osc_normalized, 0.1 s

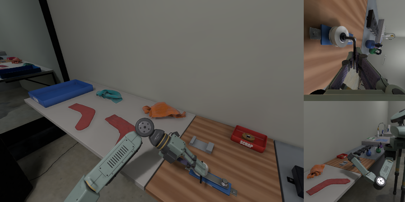R 591 -83 84, -16 -85 -49, -9 -49 87, 5. Base. Camera 245 18 524, 87 18 -46, 20 -98 0

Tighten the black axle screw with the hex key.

[0.013, 0.022, 0.000, 0.002, 0.003, -0.115, 1.00, 0.000, 0.000, 0.000]
